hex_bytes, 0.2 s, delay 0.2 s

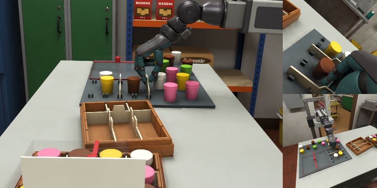R 29 307 1033, 0 100 0, -100 0 -4, 4, tips 15 39 122, 24 59 122, 6 56 123, -9 31 78, -18 32 70. Base. Camera 1240, 1 33 94, 100 -3 0

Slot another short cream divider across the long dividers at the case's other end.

8077F9766800800800FFF80C87C7CD7F37C37EE7FA7C37DC8007F57D38157F77CB800800800
